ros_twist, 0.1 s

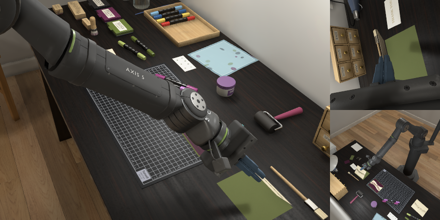R 726 359 77, 74 6 -67, -53 -57 -63, 0. Camera 683 -173 686, -23 72 -65, 95 30 0

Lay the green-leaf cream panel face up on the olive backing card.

twist: {linear: {x: 0.000, y: 0.000, z: 0.000}, angular: {x: 0.00, y: 0.00, z: 0.00}}
gripper: {position: 0.000}
